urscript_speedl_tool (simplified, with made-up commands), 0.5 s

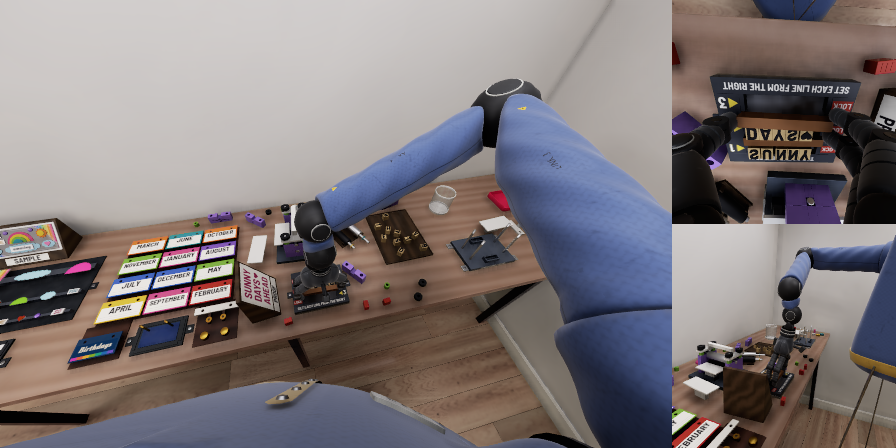R -55 705 340, -6 99 13, -98 -3 -20, 111, tips 0 -69 177, 15 66 178, -15 63 178. Base. Camera 754, 0 74 67, 100 0 0

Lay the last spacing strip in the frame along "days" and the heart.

speedl(in_tool([0.001, 0.003, 0.007, 0.08, 0.10, -0.01]), a=5)
rq_move(93)
set_thumb([0.000, 0.000, 0.000])
set_index([0.000, 0.000, 0.000])
set_middle([0.000, 0.000, 0.000])
set_base([0.000, 0.000, 0.000])
